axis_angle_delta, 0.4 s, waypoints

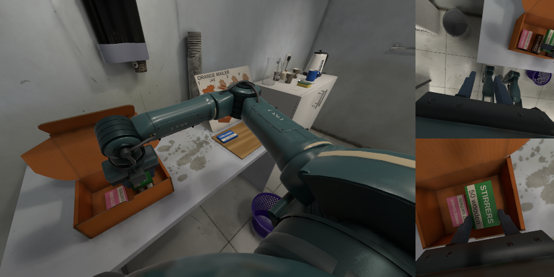R 425 -35 88, 33 0 -94, 0 -100 0, 56. L 276 251 282, 17 0 -99, 0 -100 0, 40. Base. Head -35 37. Camera 100 -50 434, 65 -46 -61, -58 -82 0

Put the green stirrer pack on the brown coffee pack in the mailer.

right position: 0.0 0.1 -5.0; rotation: 0.39 -0.90 -0.19 0.1; gripper: 5.2
left position: 0.0 0.0 0.0
base: 0.0 0.1 0.0
head: 0.2 0.0
